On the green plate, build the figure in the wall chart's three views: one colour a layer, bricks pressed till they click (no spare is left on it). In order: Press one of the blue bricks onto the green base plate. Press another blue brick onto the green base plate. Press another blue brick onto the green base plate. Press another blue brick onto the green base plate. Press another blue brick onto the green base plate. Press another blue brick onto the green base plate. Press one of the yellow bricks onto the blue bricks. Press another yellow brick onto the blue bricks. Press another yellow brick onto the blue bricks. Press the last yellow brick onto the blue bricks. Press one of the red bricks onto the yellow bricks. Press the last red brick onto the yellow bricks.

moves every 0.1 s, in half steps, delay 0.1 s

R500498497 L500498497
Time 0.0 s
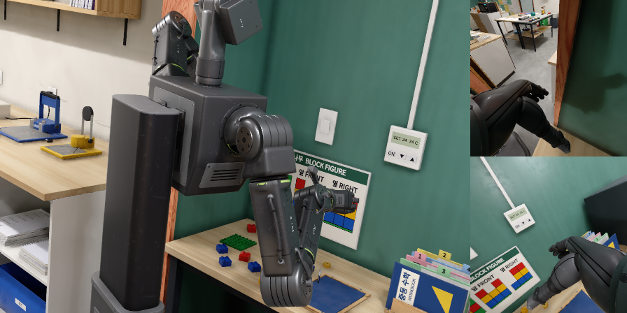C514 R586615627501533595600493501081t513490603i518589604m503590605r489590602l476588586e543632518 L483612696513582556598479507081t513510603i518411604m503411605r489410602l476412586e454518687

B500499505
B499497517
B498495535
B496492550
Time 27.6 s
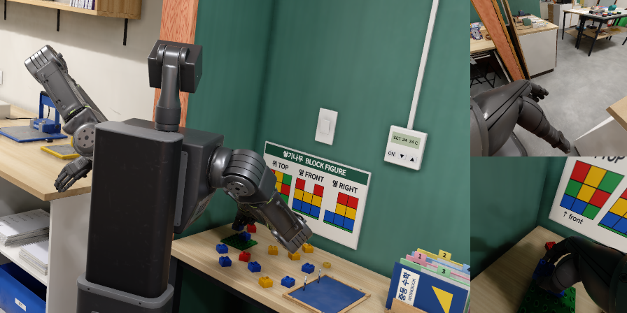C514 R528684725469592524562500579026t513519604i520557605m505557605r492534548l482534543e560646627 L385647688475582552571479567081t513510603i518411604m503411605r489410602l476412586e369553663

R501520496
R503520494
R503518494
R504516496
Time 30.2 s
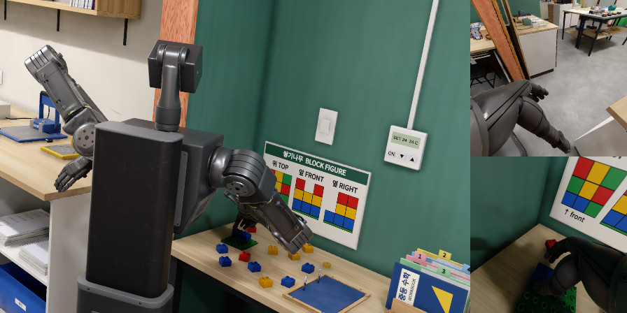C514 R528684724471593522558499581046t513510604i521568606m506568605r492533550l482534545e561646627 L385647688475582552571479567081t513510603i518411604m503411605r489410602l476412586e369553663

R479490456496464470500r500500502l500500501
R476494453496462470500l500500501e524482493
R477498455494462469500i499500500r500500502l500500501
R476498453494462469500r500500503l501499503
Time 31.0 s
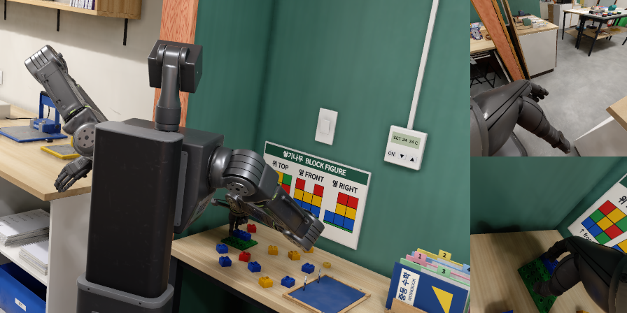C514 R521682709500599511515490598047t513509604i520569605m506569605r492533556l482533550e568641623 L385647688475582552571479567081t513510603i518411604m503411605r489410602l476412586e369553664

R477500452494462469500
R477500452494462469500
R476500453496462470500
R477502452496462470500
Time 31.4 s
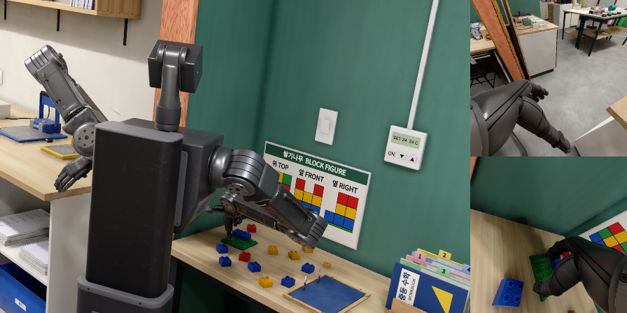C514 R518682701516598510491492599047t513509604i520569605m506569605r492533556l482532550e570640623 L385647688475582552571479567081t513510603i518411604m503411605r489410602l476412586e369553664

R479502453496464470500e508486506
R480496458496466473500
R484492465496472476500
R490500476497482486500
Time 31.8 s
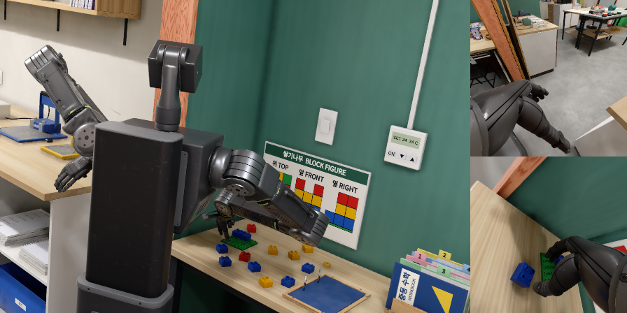C514 R515682695529595512472496596047t513509604i520569605m506569605r492533556l482532550e571638624 L385647688475582552571479567081t513510603i518411604m503411605r489410602l476412586e369553664

R496510487499490493500
hold
hold
hold
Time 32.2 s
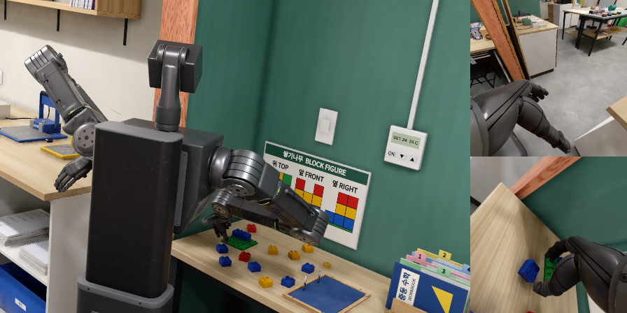C514 R514683692534593513464500593047t513509604i520569605m506569605r492533556l482532550e571638624 L385647688475582552571479567081t513510603i518411604m503411605r489410602l476412586e369553664

R500500497
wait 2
R500518497500498500500t500505500i500495500m500495500
R500536497500496500500
R500544497t500505500i500495500m500495500
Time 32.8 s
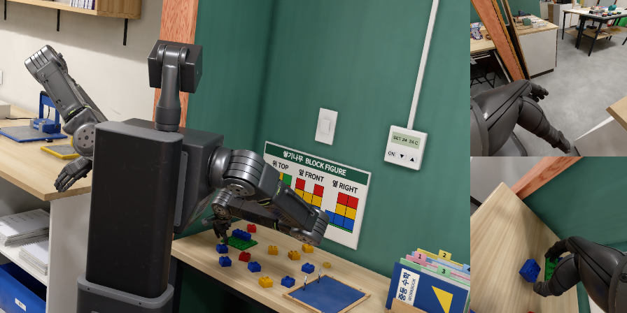C514 R514685692534593514463500593043t513511604i520567606m506566605r492533556l482532550e571639623 L385647688475582552571479567081t513510603i518411604m503411605r489410602l476412586e369553664

R500538497t499504500i500495500m500495500
R500522497t499504500i500495500m500495500
Rt500504500i500495500m500495500
Rt500504500i500494500m500495500
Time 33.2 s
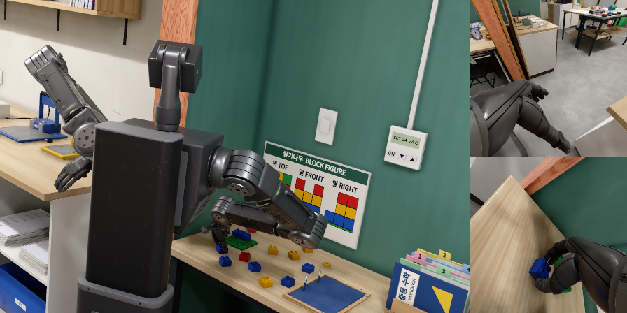C514 R513690692534593514462500592033t512516604i520561605m506561605r492533556l482532550e570640622 L385647688475582552571479567081t513510603i518411604m503411605r489410602l476412586e369553664

Rt500501500i500494500m500497500
Rt500505499i500497499m500497499l500500499
R501500499t502517496i499493498m499493497r500500498l500500498
Rt503528491i499489496m499488495l501500498
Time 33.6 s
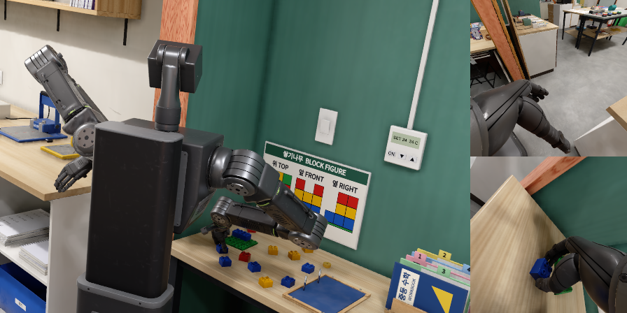C514 R513691692534593514462500592028t512517605i520557606m506558605r492533556l482533550e570640622 L385647688475582552571479567081t513510603i518411604m503411605r489410602l476412586e369553664

Rt503530490i499487496m499487495r500500497l501500498
Rt503530489i498485495m500486494l501500498
Rr500500498
R501488499500496500500r500500498l500500498
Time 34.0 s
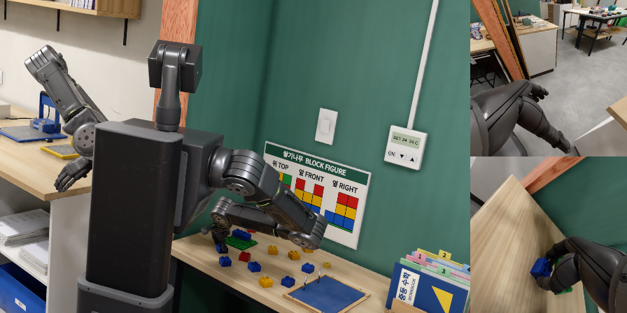C514 R513691692534593514462500592026t513519604i520557605m506557605r492533553l483533547e570640622 L385647688475582552571479567081t513510603i518411604m503411605r489410602l476412586e369553664

R503468500500490500500r500500498l500500498
R511452511500480500500
R524446530500468500500r500500498l500500498
R537456548500460500500
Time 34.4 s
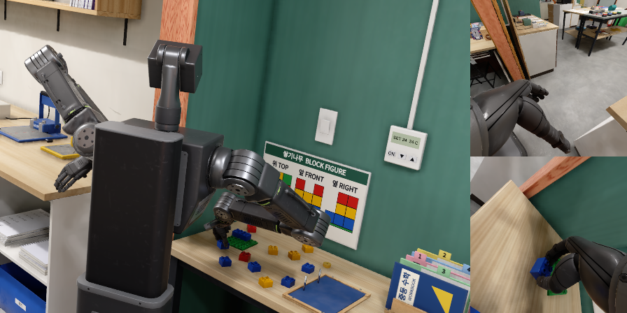C514 R515685694532593517453500588026t513519604i519557605m506557605r492533550l483533545e573636622 L385647688475582552571479567081t513510603i518411604m503411605r489410602l476412586e369553664

R545470562500456500500e533438513
R551484568500456500500r499501498l500501499e525440517
R554492571501456501500
R551492568501460501500
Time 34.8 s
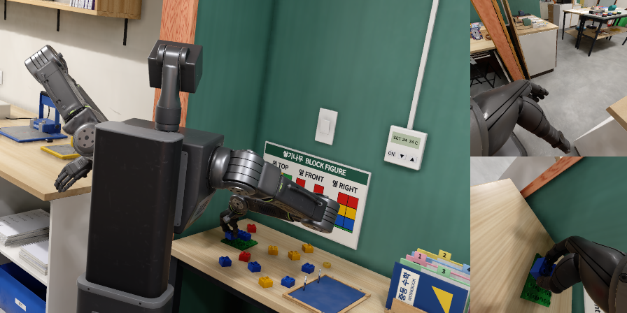C514 R523681705527593524432501573026t513519604i519557605m506557605r492534548l482533544e578626625 L385647688475582552571479567081t513510603i518411604m503411605r489410602l476412586e369553664

R545488559501464501500
R533490544501472501500
R518502524
R508510508
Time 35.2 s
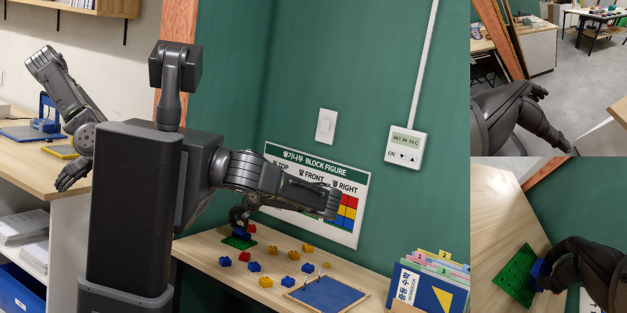C514 R529680713522593529420500560026t513519604i519557605m506557605r491534548l482534543e579620628 L385647688475582552571479567081t513510603i518411604m503411605r489410602l476412586e369553664

hold
R500504497
hold
hold
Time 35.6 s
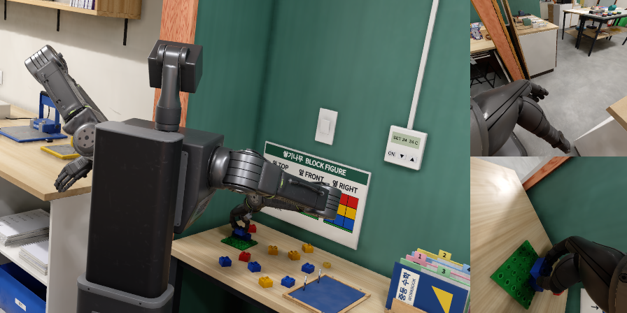C514 R529682714522593529420500560026t513519604i519557605m506557605r491534548l482534543e578621629 L385647688475582552571479567081t513510603i518411604m503411605r489410602l476412586e369553663

hold
R499506496
R496512496
R496520496
R497522497
R503522500
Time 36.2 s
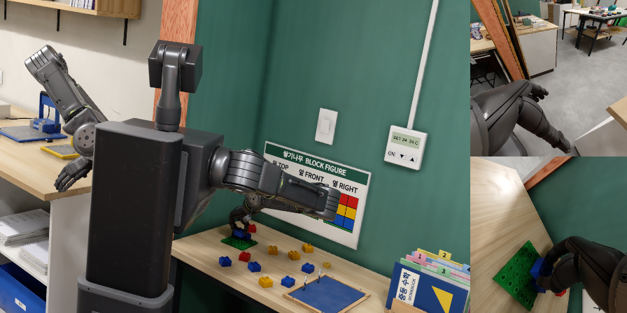C514 R528684713522593529420500560026t513519604i519557605m506557605r491534548l482534543e578622629 L385647688475582552571479567081t513510603i518411604m503411605r489410602l476412586e369553663

R504520501
R504518501
R503514500
R500510500
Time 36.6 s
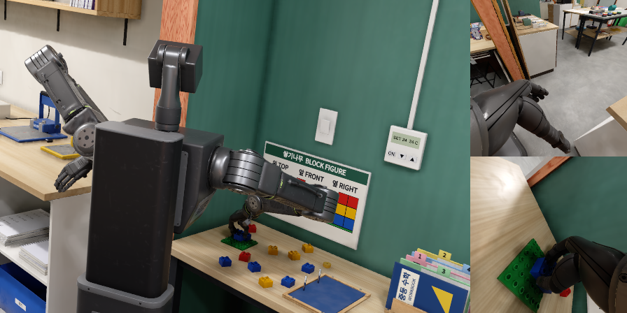C514 R529687714522593529420500560026t513519604i519557605m506557605r491534548l482534543e577623629 L385647688475582552571479567081t513510603i518411604m503411605r489410602l476412586e369553663

R497504500
hold
R496502501
R497512500
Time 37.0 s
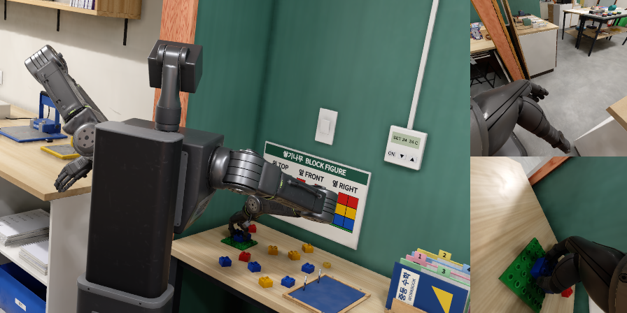C514 R529688714522593529420500560026t512519604i519557605m506557605r491534548l482534543e576624629 L385647688475582552571479567081t513510603i518411604m503411605r489410602l476412586e369553664

R499520499
R500522497
hold
hold
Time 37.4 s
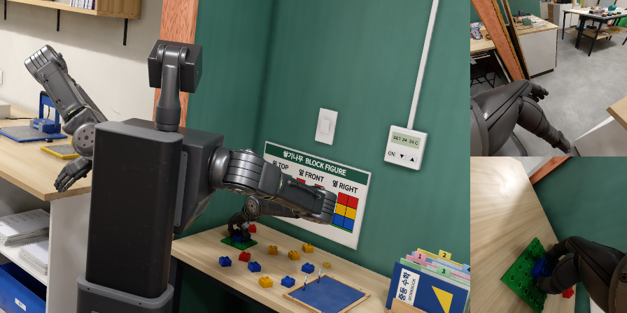C514 R528690714522593530420500560026t512518604i519557605m506557604r491534548l482534543e576625629 L385647688475582552571479567081t513510603i518411604m503411605r489410602l476412586e369553664

hold
R501506499t502516496i500493498m499493498
R501500499t500501500i500500501m500500501
R501498499t500499500i500501500m500501500
Rt500499500i500502500m501502500
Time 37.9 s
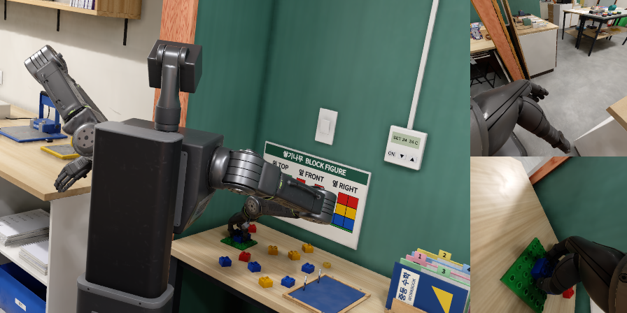C514 R528690714522593529420500560028t511517604i519557605m506557605r491534548l482534543e576625629 L385647688475582552571479567081t513510603i518411604m503411605r489410602l476412586e369553664

Rt500499500i500503500
R501494496t500498500i500503500m500503500
R503472492500502500500t501493500i500510500m500508500r500500502l500500502
R504452482500506500500i501512500m499509500r500500503l500499503
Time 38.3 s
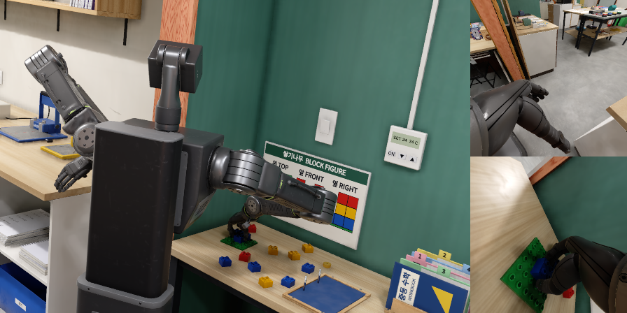C514 R528689714522593529420500560033t511515604i519560605m506560605r491534548l482534543e576624629 L385647688475582552571479567081t513510603i518411604m503411605r489410602l476412586e369553663

R511452446500516500500t501496500i501507500
R518466411500526500500r500500505l500499504
R525484384500532500500
R528494373500536500500l500501502e541502402
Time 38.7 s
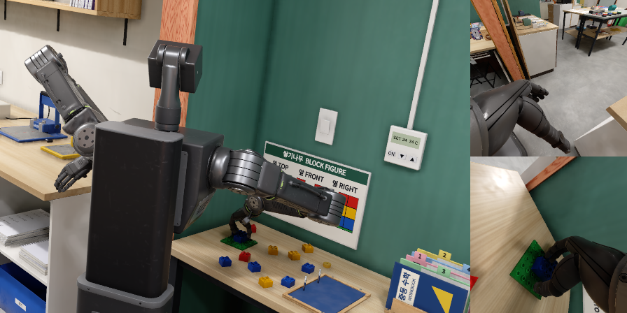C514 R531682702525593526428500569047t512509604i520569605m505568605r492534554l482532548e583623619 L385647688475582552571479567081t513510603i518411604m503411605r489410602l476412586e369553663

R530498371500536500500r500500502l501500501
R528500370500536500500l501500501
R528502370500536500500
R528502373500536500500
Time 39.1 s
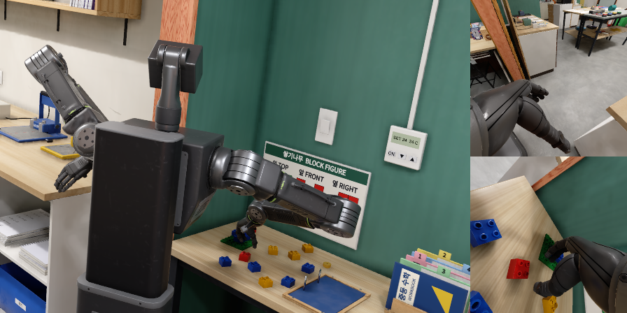C514 R535682683529593522441500581047t512509604i520569605m505568605r492534555l482532550e587623606 L385647688475582552571479567081t513510603i518411604m503411605r489410602l476412586e369553663

R524498385500532500500
R521494405499526499500
R514502438499518499500
R507512467
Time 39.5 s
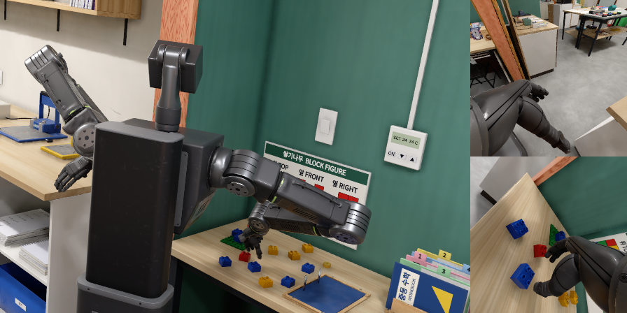C514 R540681664533593516458499591047t512509604i520569605m505568605r492534556l482533550e590620589 L385647688475582552571479567081t513510603i518411604m503411605r489410602l476412586e369553664

R501514487
hold
R499504499
hold
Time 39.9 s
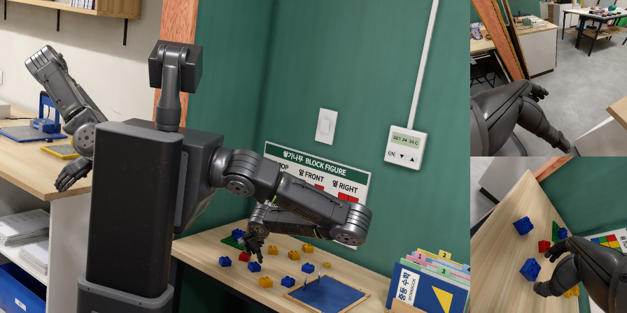C514 R540683663534593515459500591047t512509604i520569605m505568605r492534556l482533550e590620588 L385647688475582552571479567081t513510603i518411604m503411605r489410602l476412586e369553664

hold
hold
R500518500500498500500t500506500i500495500m500495500
R500536503500494500500
R500544503i500495500
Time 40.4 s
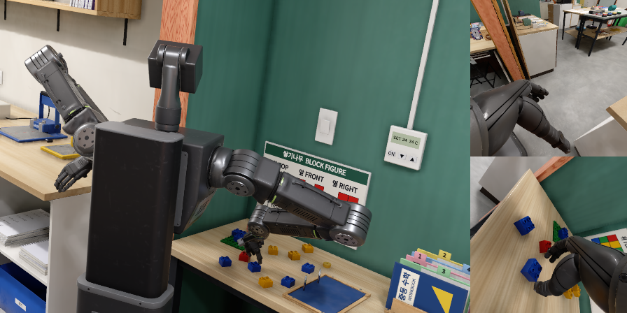C514 R540686663533593515458500591039t513513604i520565605m505565605r492534556l482533550e590621589 L385647688475582552571479567081t513510603i518411604m503411605r489410602l476412586e369553664

R499536501t500504500i500495500m500496500
R499522499t500504500m500496500
Ri500496500m500496500
Rt500504500i500496500m500496500
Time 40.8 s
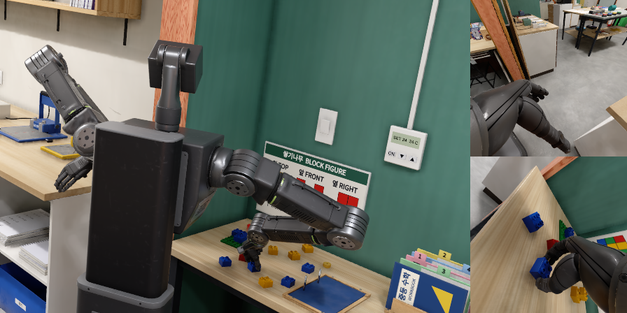C514 R540691663533593516457500590031t513517604i520560605m505560605r492534556l482533550e589623589 L385647688475582552571479567081t513510603i518411604m503411605r489410602l476412586e369553664

Rt500504500m500496500
Rt500505499i500499500m500499500
Rt501516496i499494499m500494498r500500498l500501499
Rt503526492i498489497m500489496l500500498
Rt503528490i498486496m499487495r500500497
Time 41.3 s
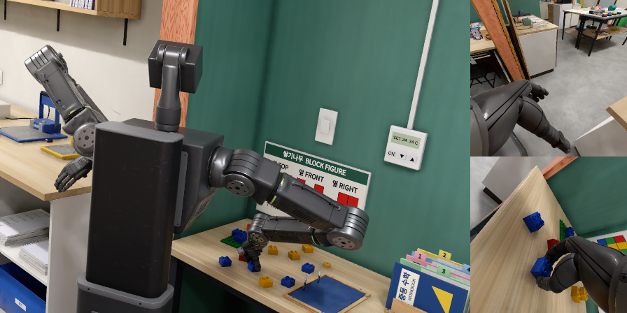C514 R540691663533593516457500590027t513520604i520559605m506559605r492534554l482533549e589623589 L385647688475582552571479567081t513510603i518411604m503411605r489410602l476412586e369553664

Rt503528490i499484495m499485494l501500498
Rr500500498l501501498
Rr500500498
R500496500i498485496r500500498l500500498
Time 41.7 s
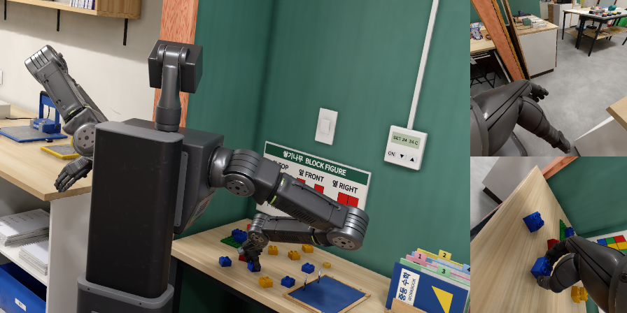C514 R540691663533593516457500590026t513520604i521558605m505559605r492534552l483534546e589623589 L385647688475582552571479567081t513510603i518411604m503411605r489410602l476412586e369553664

R497476503500496500500
R494454511500490500500r500500498l500500498
R484444538500482500500
R475448568500474500500e501490555
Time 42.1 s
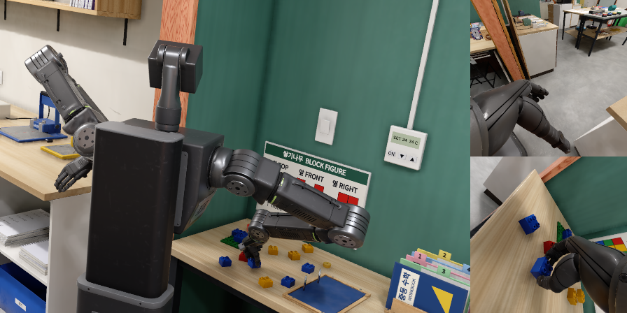C514 R539685666532593517453500588026t513520604i520558605m505558605r492534549l482533544e590621590 L385647688475582552571479567081t513510603i518411604m503411605r489410602l476412586e369553664

R465464595500470500500r500501498l500501499
R459480606501466501500
R458492610501466501500
R456496612501466501500
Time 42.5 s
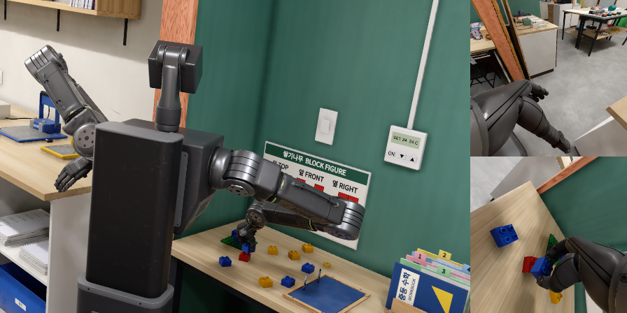C514 R534681680529593522439500579026t513520604i520558605m505558605r492534548l482534543e589622600 L385647688475582552571479567081t513510603i518411604m503411605r489410602l476412586e369553663

R456496612501468499500
R458496608501468499500
R463492596503472500500
R470490581501476501500
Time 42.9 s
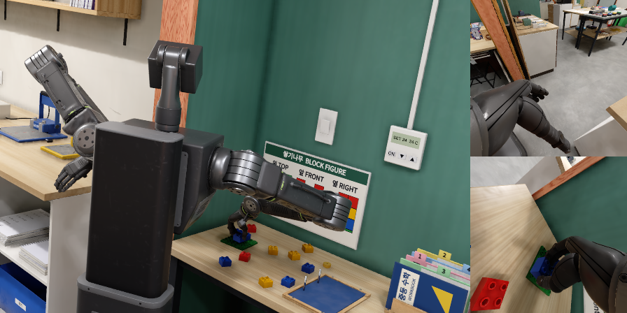C514 R527681699525593527425501567026t513520604i520558605m505558605r492535548l482534543e583623617 L385647688475582552571479567081t513510603i518411604m503411605r489410602l476412586e369553663

R480498551501484501500
R490508524e487492527
R497512506e494496511
Re497500503
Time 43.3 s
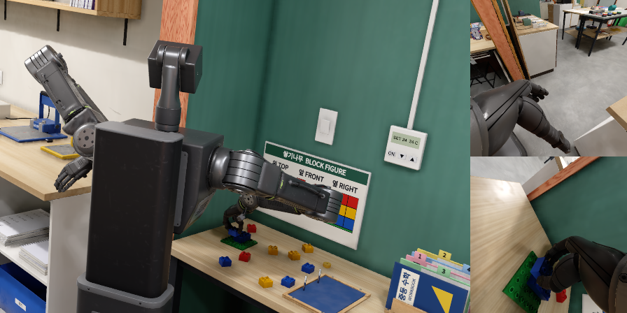C514 R523681708522593529420500560026t513520604i520558605m505558605r492535548l482534543e579622627 L385647688475582552571479567081t513510603i518411604m503411605r489410602l476412586e369553663

hold
R500500497
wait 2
R501506496
R500514494
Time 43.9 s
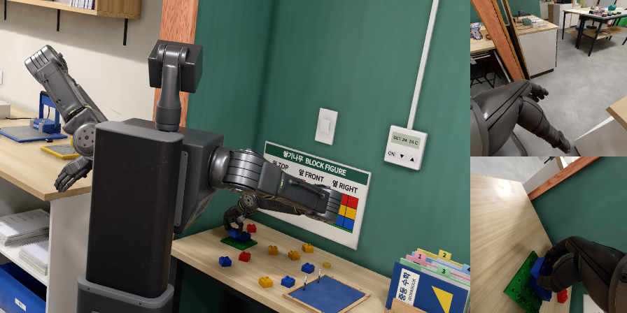C514 R523682708522593530420500560026t513520604i520558605m505558605r492535548l482534543e579622627 L385647688475582552571479567081t513510603i518411604m503411605r489410602l476412586e369553664

R501520496
R500520497
R503520500
R504520501
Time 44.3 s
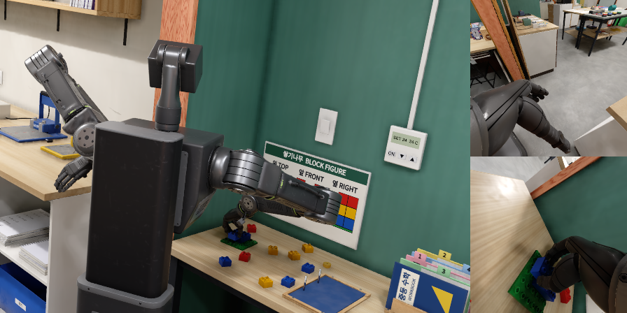C514 R523685708522593530420500560026t513520604i520558605m505558605r492535548l482534543e578624626 L385647688475582552571479567081t513510603i518411604m503411605r489410602l476412586e369553664

R504518501
R503516500
hold
R499506499
